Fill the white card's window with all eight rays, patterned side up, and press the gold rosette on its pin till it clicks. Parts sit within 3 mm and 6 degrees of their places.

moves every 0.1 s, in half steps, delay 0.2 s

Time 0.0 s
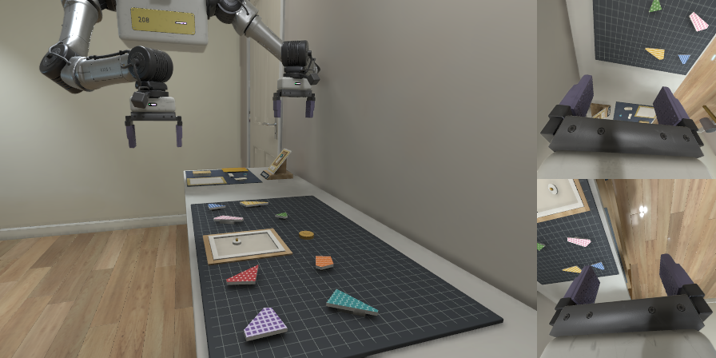C513 R432522427500600500404500473094e361474467 L519505483500600500404500473094e536461563

hold
B502500500
B509500500
B518500500
B528500500
B536500500
B544500500
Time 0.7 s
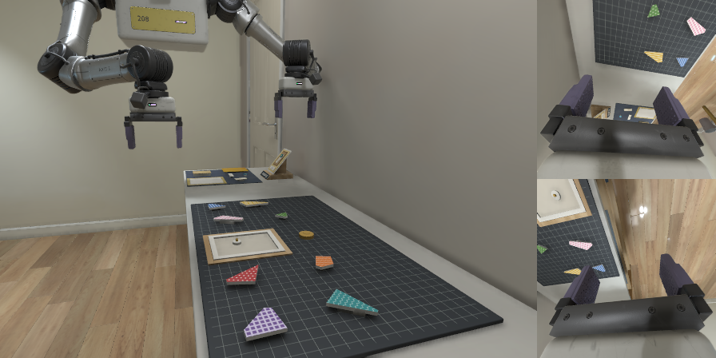C513 R434522422500600500404500473094e362474463 L520506478500600500404500473094e537461559

B551500500
B558500500
B563500501
B566500501
B569500500
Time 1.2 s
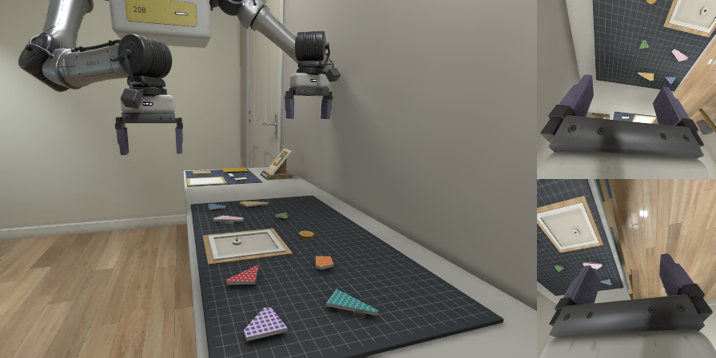C513 R441523397500600500404500473094e368474440 L528506453500600500404500473094e543461536

B571500500
B571500500
B570500500
B568500500
B565500501
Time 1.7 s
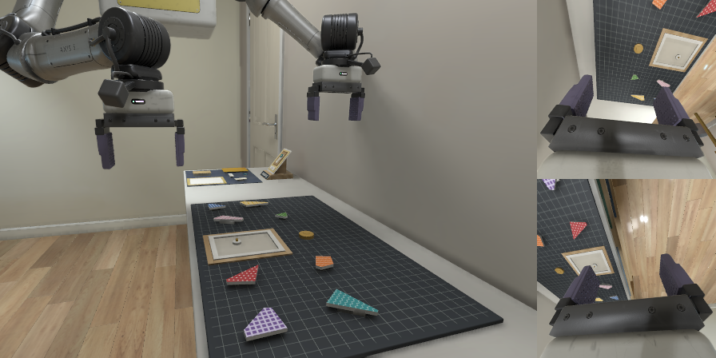C513 R451522361500600500404500473094e379474404 L538505417500600500404500473094e553461501

B561500501
B555500500
B549500500
B542500500
B534500500
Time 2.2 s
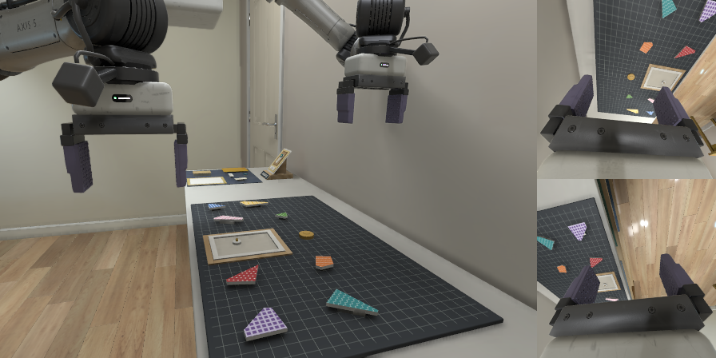C513 R460522332500600500404500473094e388474372 L546505388500600500404500473094e563461468

B524500500
B515500500
B507500500
hold
hold
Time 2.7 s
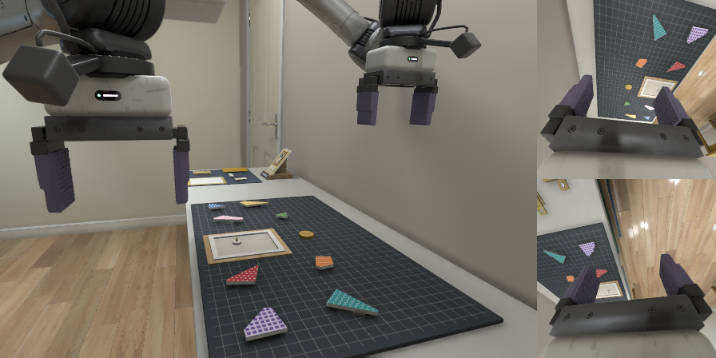C513 R464522316500600500404500473094e392474356 L551505372500600500404500473094e567461452

hold
hold
R502498499 L497504497500502500500
R505496497 L489512493500504500500
R510488494 L473530483500512500500
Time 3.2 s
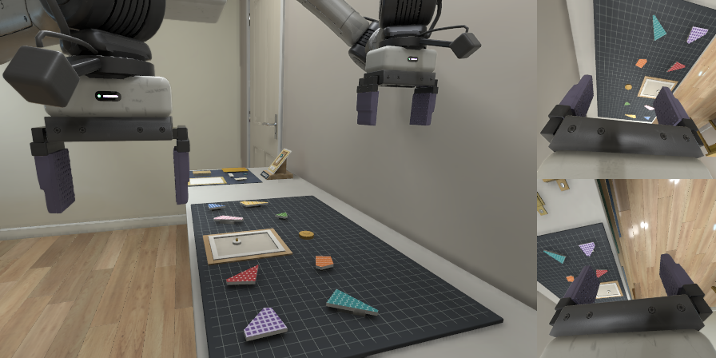C513 R464522316500600500404500473094e393474356 L551506372500600500404500473094e567461452

R515482489 L460550472500518500467
R520476484 L444568461500524500500
R525470481 L433580455500530500500
R527468482 L426586451500534500500
R528468480 L426586449498534500500
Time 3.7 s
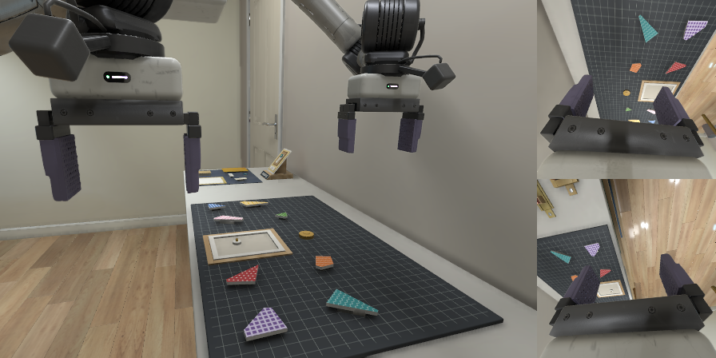C513 R468518314500600500404500473094e396472354 L541518365500600500401500488092e562468446

R530468480 L426586451498532500500
R530468480 L428586451500532500500
R527468482 L428586451500534500500
R527468482 L428588451498534500500
R530468480 L427590453498532501500
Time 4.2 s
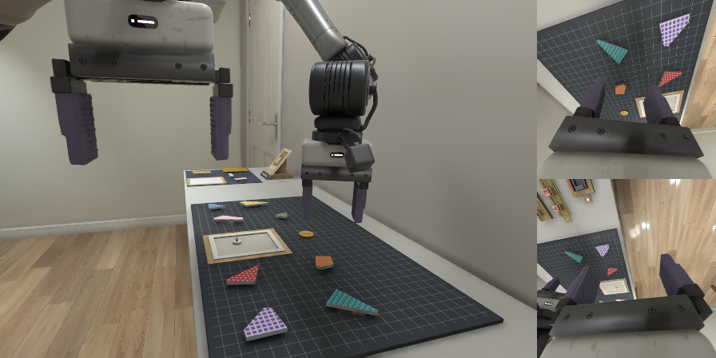C513 R476510309500600500404500473094e405466350 L521541352500600501402500519061e546479430

R530468480 L429588454500530500500
R529468482 L438578458500528500500
R527470482 L448564467500522500500
R524474485 L470546480498514500500
R520478486 L484528490498508500500
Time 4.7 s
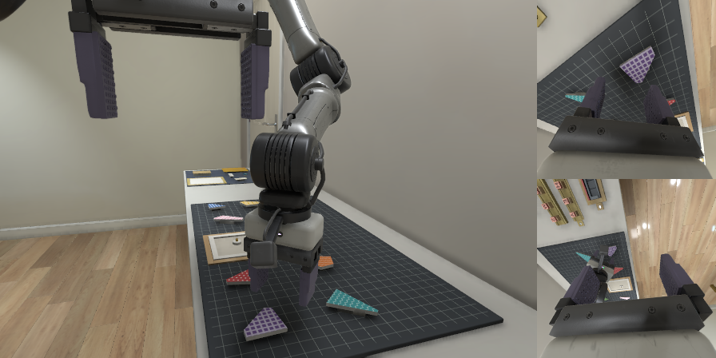C513 R483502304500600500404500473094e413458347 L504562341500600500410500544061e527484412

R512486493 L497518497
R507494496 L498512500
L500506500
hold
R500498500
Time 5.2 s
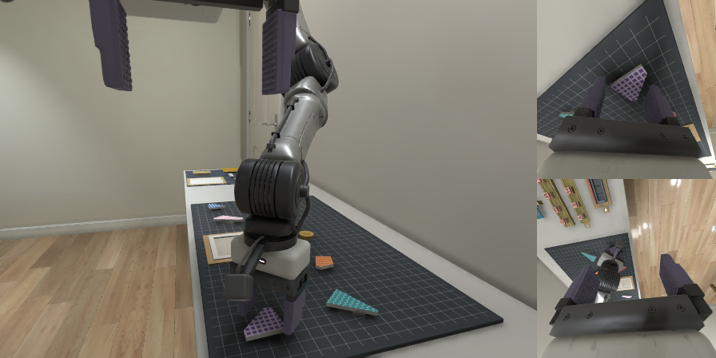C513 R487497301500600500404500473094e419453346 L500570338500600500414500550061e519484406

L500500500
hold
hold
L500506500
L500512500502500500495
L499514498
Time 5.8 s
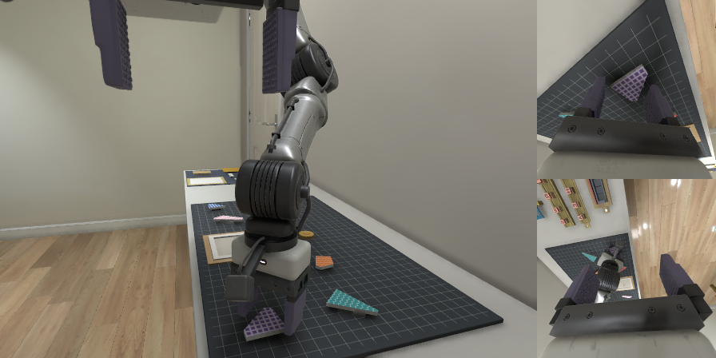C513 R487497301500600500404500473094e419453346 L500571338500600500413500550061e518484406

L499510498500500500494
L498506500
L502504500
hold
L500500500
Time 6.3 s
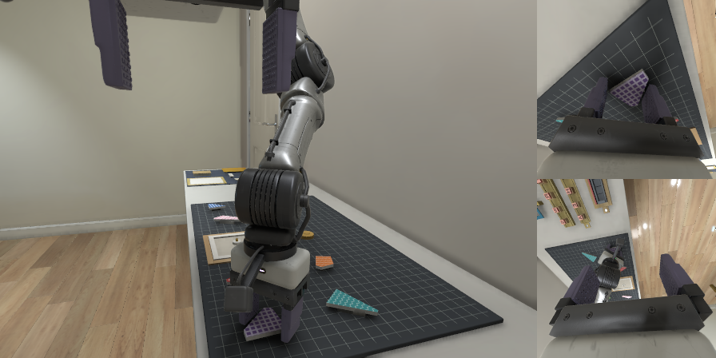C513 R487497301500600500404500473094e419453346 L500573337500600500413500550055e516484405

L500500500500500500492
hold
hold
hold
L500492500
L499484504
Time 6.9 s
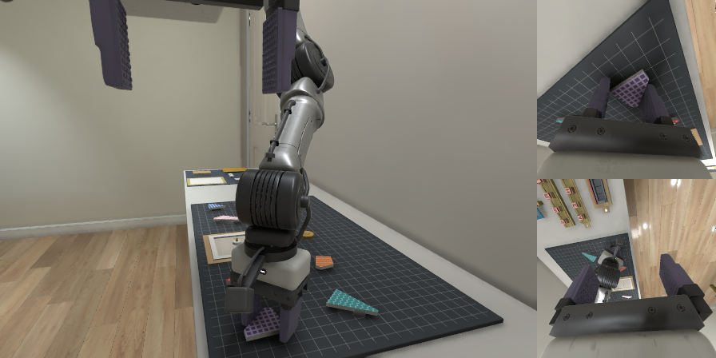C513 R487497301500600500404500473094e419453346 L500573337500600500413500550049e516484405

L497482512
L491482527
L483484553
L476488581500502500500
L471494602
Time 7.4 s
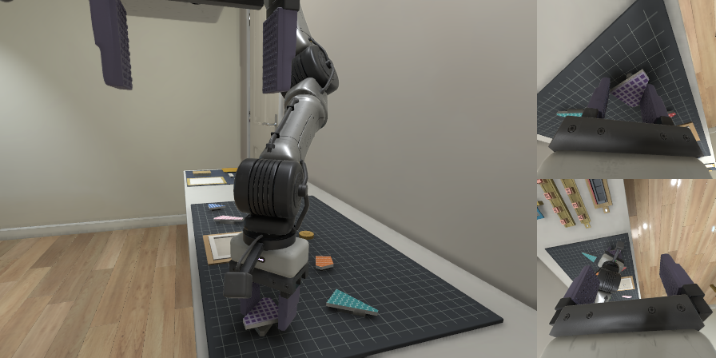C513 R487497301500600500404500473094e419453346 L499570340500600500413500550049e520485409

L466498613500502502500
L463500617
L463502619502502500500e523506584
L463504617502504500500
L466506613
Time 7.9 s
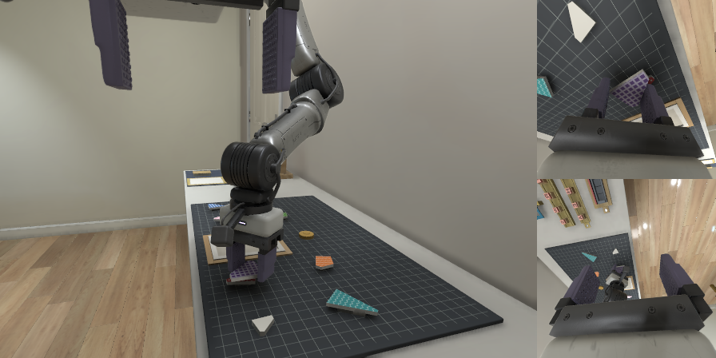C513 R487497301500600500404500473094e419453346 L491568366500600500414500551049e528489432

L469510600500502500500
L476512581
L486512550
L492512525
L496510507
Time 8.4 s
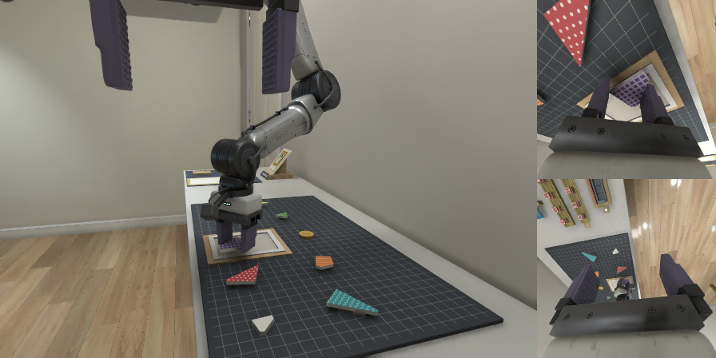C513 R487497301500600500404500473094e419453346 L483570394500600500415500553049e531490451

L500508502
L500506500
L500504498
hold
hold
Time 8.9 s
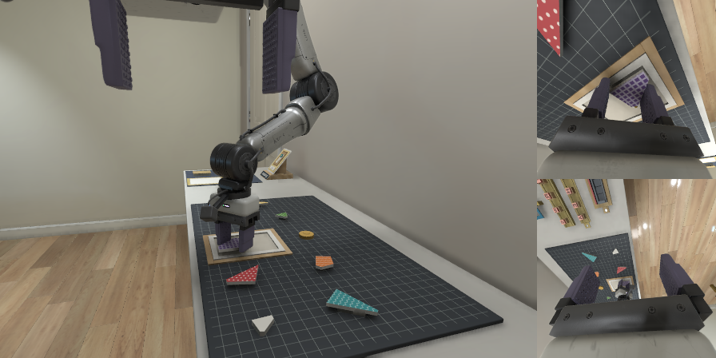C513 R487497301500600500404500473094e419453346 L482572397500600500415500553049e530490453

L500500500
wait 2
L500504502
L500506502500502500500
L500506502
L502504500
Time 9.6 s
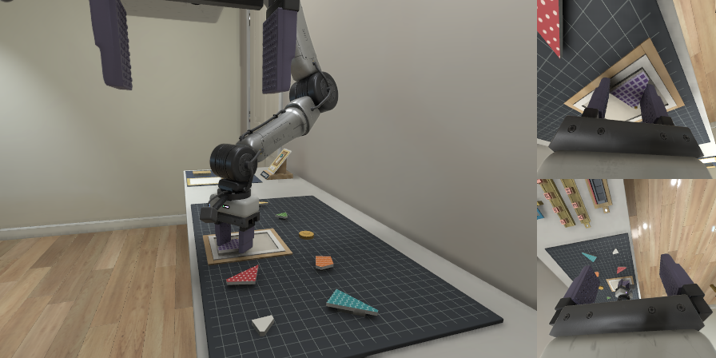C513 R487497301500600500404500473094e419453346 L482573397500600500415500553049e529490453

L501504502
L500506502
L498506500
L498508500500500500504
hold
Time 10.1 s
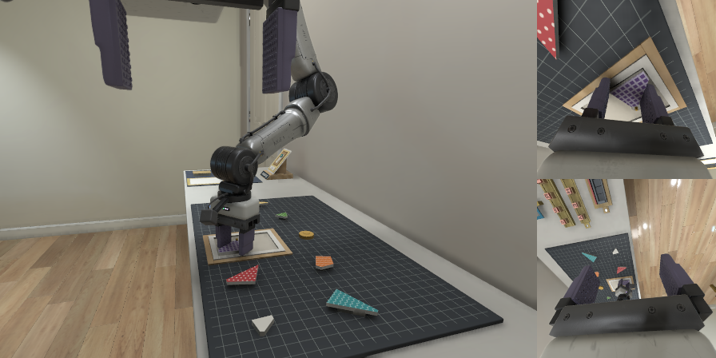C513 R487497301500600500404500473094e419453346 L482574397500600500416500554049e529490453

hold
hold
hold
hold
L500488500
L500476502
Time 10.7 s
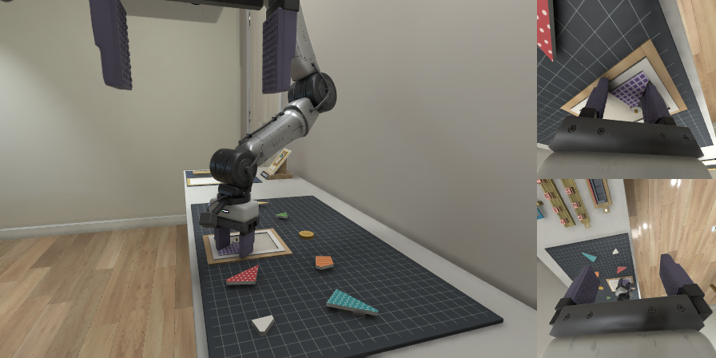C513 R487497301500600500404500473094e419453346 L481575397500600500416500554053e528491452

L501472513500504500500
L502472527500512500500
L502476558500524500500
L505482588500534500500
L507490613500544500500
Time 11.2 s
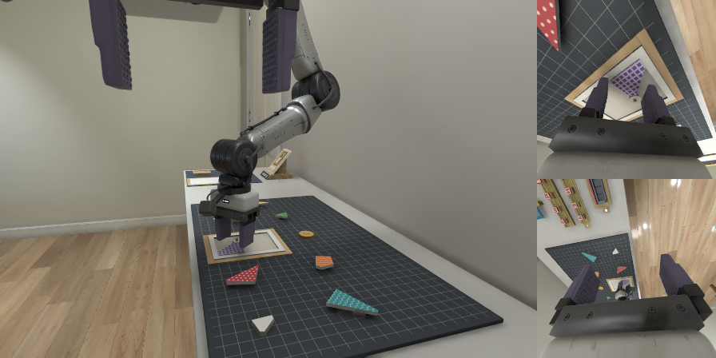C513 R487497301500600500404500473094e419453346 L482569400500600500418500557053e532489455

L507496623500550500500
L505498629500552500500
L505500629500552500500e537464542
L507500629500552500500e534466539
L507502629500552500500e525468539
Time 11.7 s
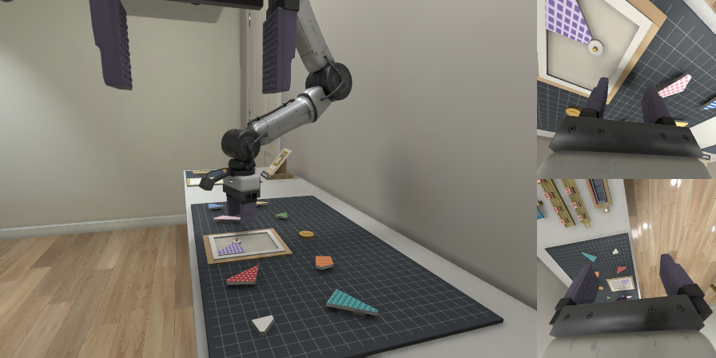C513 R487497301500600500404500473094e419453346 L483567428500600500447500585053e543481468

L505504629500552500500
L506504625500550500500
L506506609500544500500
L505508588500534500500
R500500500 L503510554500522500500
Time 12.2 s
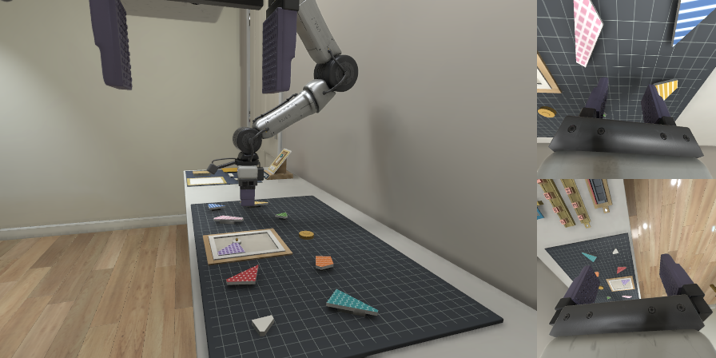C513 R487497301500600500404500473094e419453346 L485567463500600499492501600053e549473479

L502510527502512500500
L500510508
L500510502
hold
L500504498
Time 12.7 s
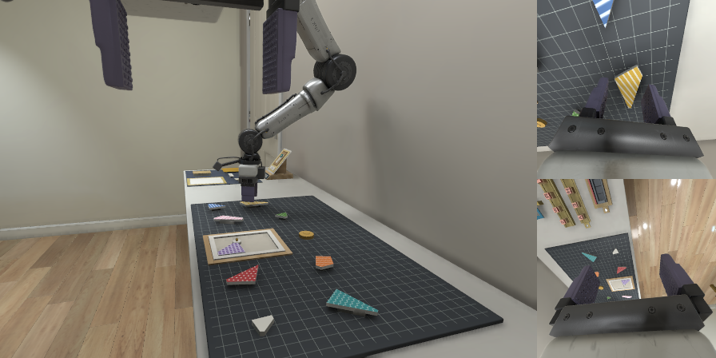C513 R487497301500600500404500473094e419453346 L485570476500600500511500599053e549471482

L500502498
hold
hold
L500506500500500500497
L500512500500500500494
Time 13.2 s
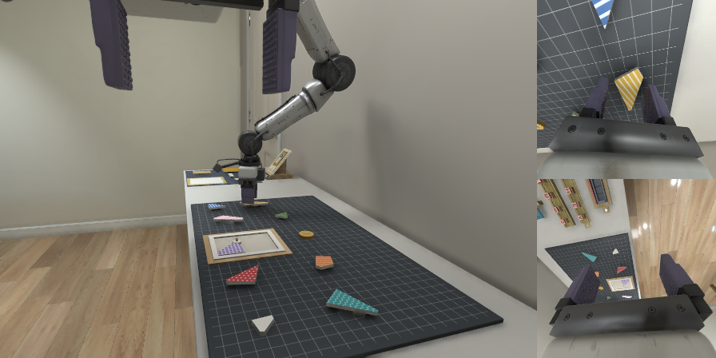C513 R487497301500600500404500473094e419453346 L485571476499600500511500599053e548472482

L500512500
L500510500500500500494
L500508498
hold
L500502500
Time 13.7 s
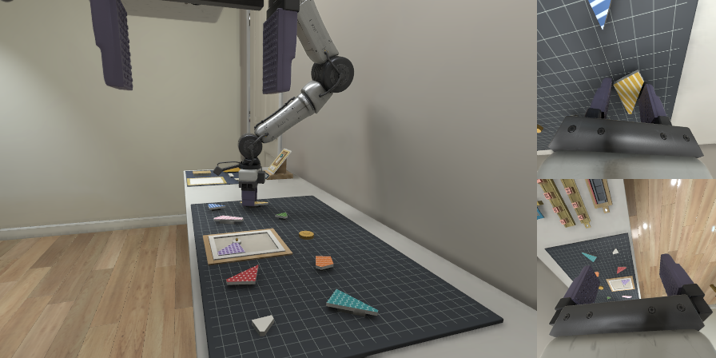C513 R487497301500600500404500473094e419453346 L485573476500600500511500599045e547473482

L500500502500500500493
hold
hold
hold
L500492500
L500484498
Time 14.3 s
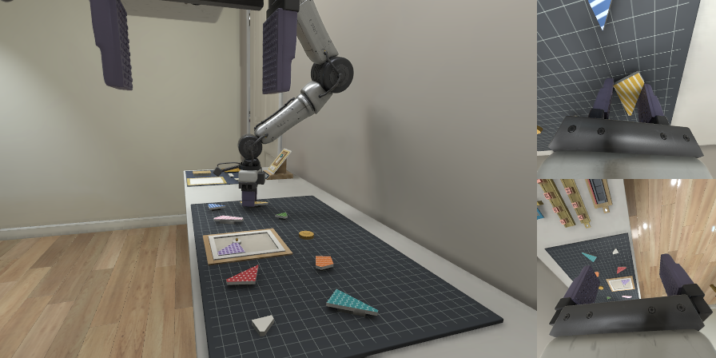C513 R487497301500600500404500473094e419453346 L485573476500600500511500599040e547473482

L502482492500492500500
L504482483500480500500
L506484467500460500500
L510488449500442500500
L512492435500428500500e502500499
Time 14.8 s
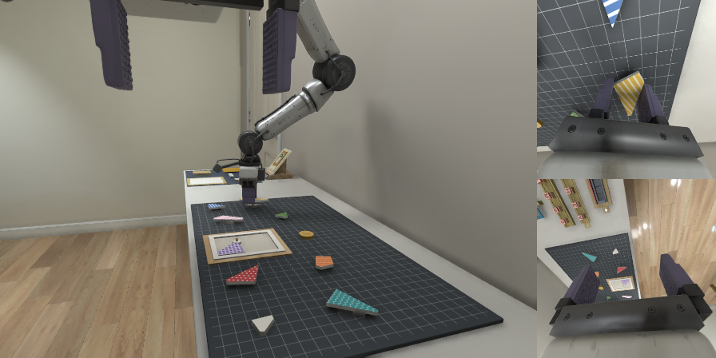C513 R487497301500600500404500473094e419453346 L486570474499600500504500600040e548471483

L513496429500420498500e499504498
L514500425500416498500
L512500425500414500500
L515500423498414500500
L516500426498414500500
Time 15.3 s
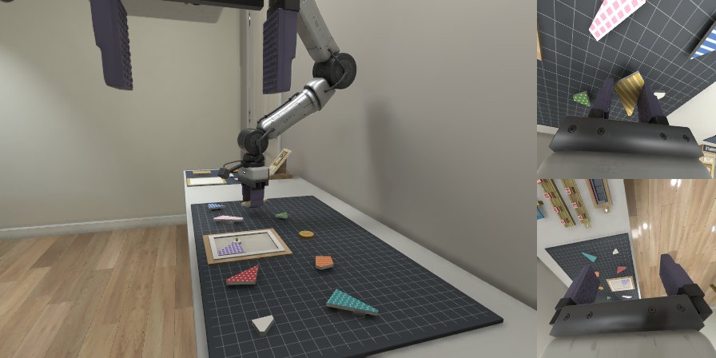C513 R487497301500600500404500473094e419453346 L489568458500600500442500581040e548471483

L514500425500414500500
L514500425500414500500
L514500425500414500500e468524496
L514500427500414500500
L515500423498414500500
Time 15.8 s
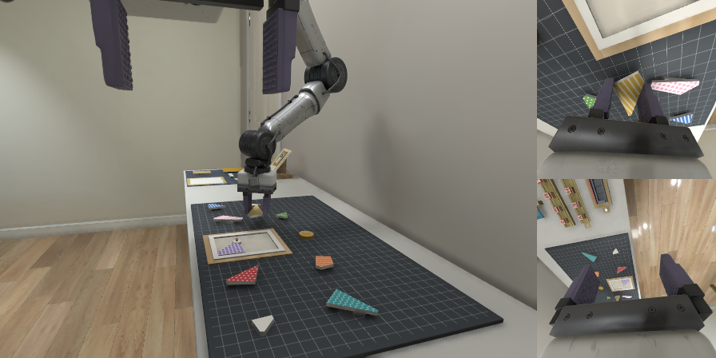C513 R487497301500600500404500473094e419453346 L493568437500600500401500515040e542476484

L512502425498416500500
L514504425500416500500
L514506427500418500500
L512508435500428500500e448530477
L509510449500442500500e459524475
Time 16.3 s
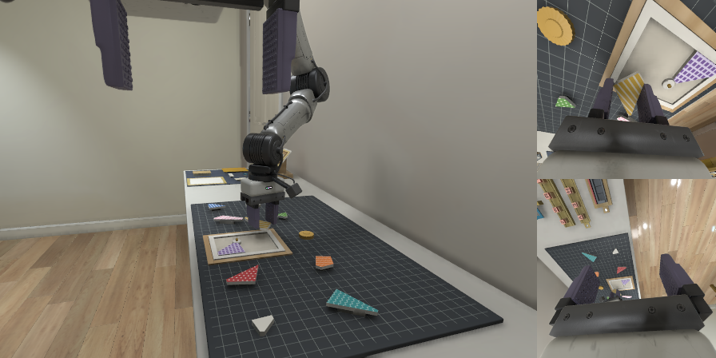C513 R487497301500600500404500473094e419453346 L497568418500600500420500440040e529484482

L508510469500462500500
L504510484498480500500
L501510494
L500510498
L500508500
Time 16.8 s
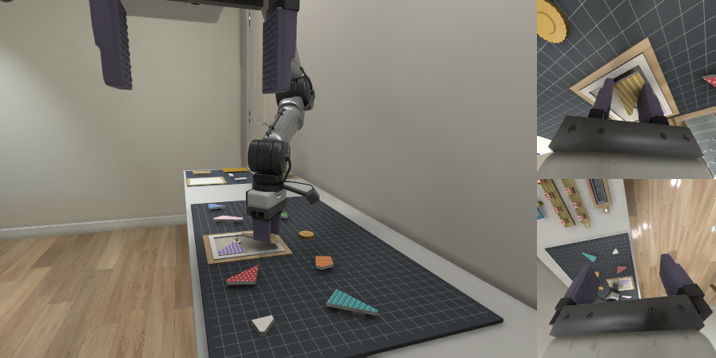C513 R487497301500600500404500473094e419453346 L499571406499600500455500410040e519489477

hold
hold
hold
L500502500500500498500
L500506500500498498500
L498506500
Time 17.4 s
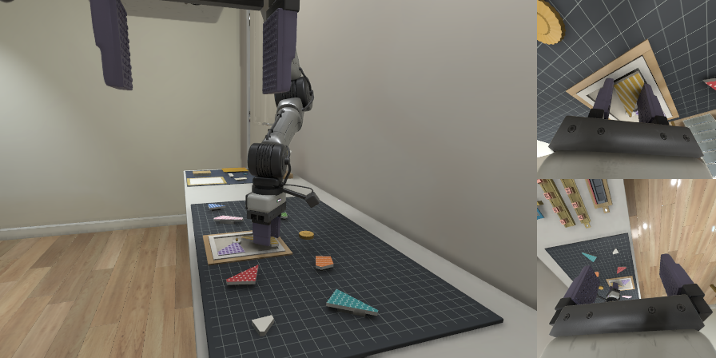C513 R487497301500600500404500473094e419453346 L499573406500600499456499410040e518490477

L498506500
L498504500
L498504500
L500504500
L502506500502500500504
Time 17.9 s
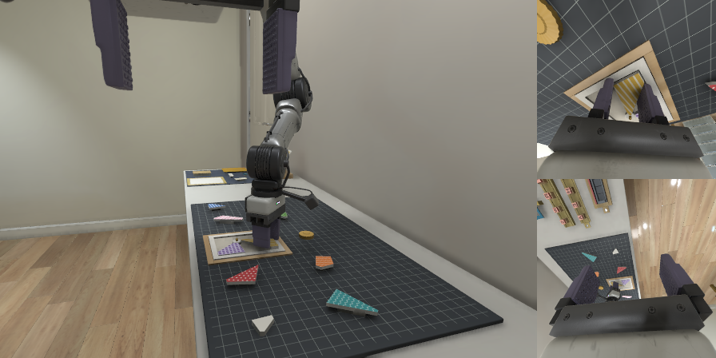C513 R487497301500600500404500473094e419453346 L499574406501600500456500410040e518490476

hold
L500502498500500500500
hold
hold
hold
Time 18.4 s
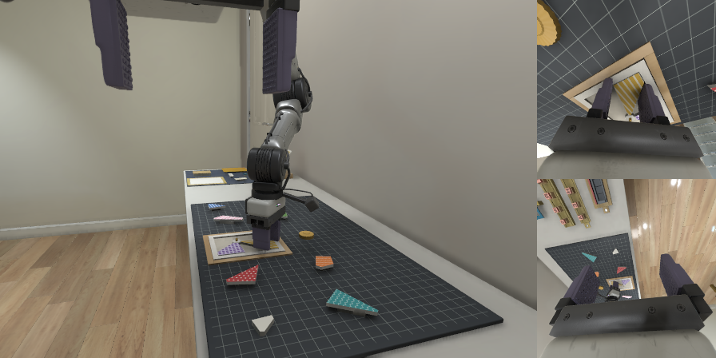C513 R487497301500600500404500473094e419453346 L499575406500600500456500410044e517490476

hold
L500488500
L502476500500502500500
L509470496500510500500
L517472488500520500503
L533476473500540500500
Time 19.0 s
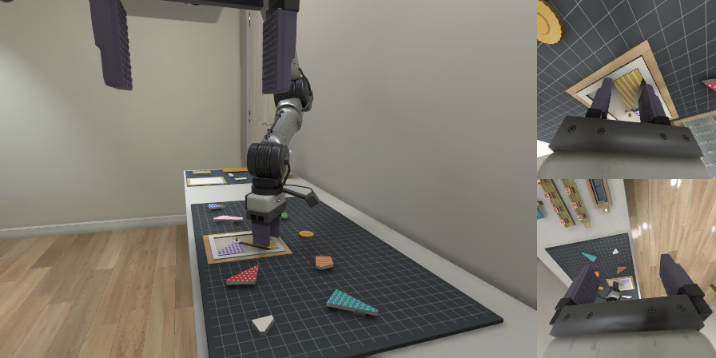C513 R487497301500600500404500473094e419453346 L499572406500600500455500411044e518490476

L547480460500562500500
L562488447500578500500
L570496443500586500500
L572500441500590500500
L569504445502588500500
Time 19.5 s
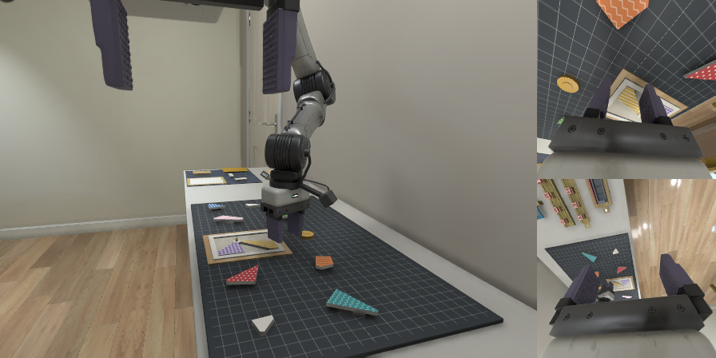C513 R487497301500600500404500473094e419453346 L511567396501600500417500444047e532487468

L561506451502578500500
L549508460500564500500
L530508477500542500500
L515510489500522500500
L503510497
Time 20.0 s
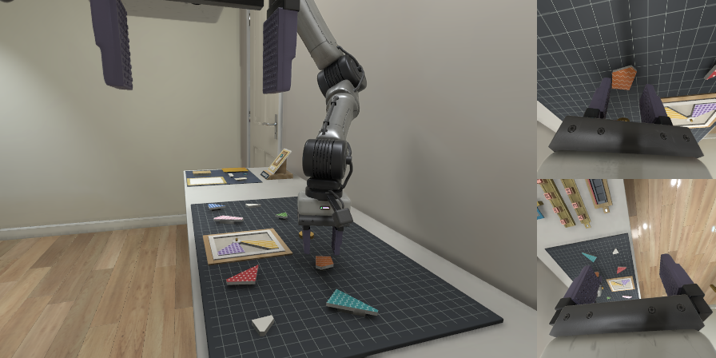C513 R487497301500600500404500473094e419453346 L527568383501600500401501510047e547480451

L500510498
hold
L500504500
hold
hold
